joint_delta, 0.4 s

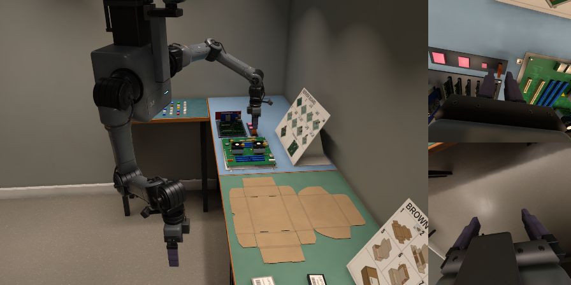R joints -3 -5 39 121 -5 -115 -48, 313 -448 99, 0 0 -100, 24 -97 0, 94. L joints 85 80 -119 75 -57 8 -73, 361 645 63, 0 -1 -100, 34 -94 1, 25. Torso joints 497. Base. Camera 673 -1230 897, -25 86 -45, 96 28 -1

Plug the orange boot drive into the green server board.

R500500501500500500499500 L486495499498516500506500
